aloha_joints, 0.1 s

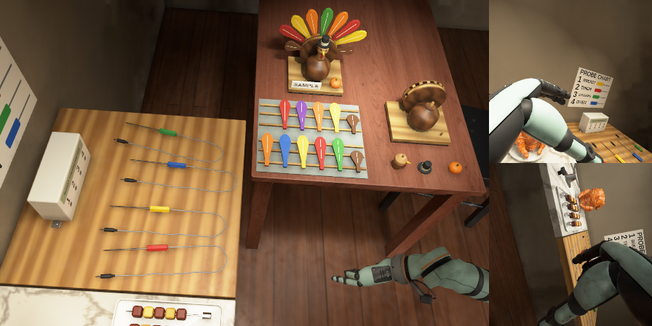R joints -8 82 50 132 122 -71 -15, 436 -325 105, 46 -7 -88, 42 90 15, 61, tips 13 -11 103, 13 89 104, 5 37 63. L joints 44 112 27 141 86 -73 160, 453 193 344, 67 -66 -33, -74 -61 -30, 81, tips 13 10 103, 18 -89 104, 3 -89 105. Torso joints 113. Base. Camera 433 100 1069, 36 -39 -85, -67 -74 5
[0.762, 1.954, 0.464, 2.460, 1.498, -1.281, 2.786, 1.00, 0.013, 0.010, 0.103, 0.018, -0.089, 0.104, 0.003, -0.089, 0.105, -0.133, 1.435, 0.881, 2.304, 2.137, -1.243, -0.262, 0.75, 0.013, -0.011, 0.103, 0.013, 0.089, 0.104, 0.005, 0.037, 0.063, 0.113, 0.000, 0.000, 0.000]

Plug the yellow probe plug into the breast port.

[0.763, 1.955, 0.466, 2.458, 1.501, -1.281, 2.785, 1.00, 0.013, 0.010, 0.103, 0.018, -0.089, 0.104, 0.003, -0.089, 0.105, -0.188, 1.424, 0.874, 2.291, 2.195, -1.200, -0.585, 0.76, 0.013, -0.010, 0.103, 0.014, 0.089, 0.104, 0.005, 0.037, 0.062, 0.112, 0.000, 0.000, 0.000]
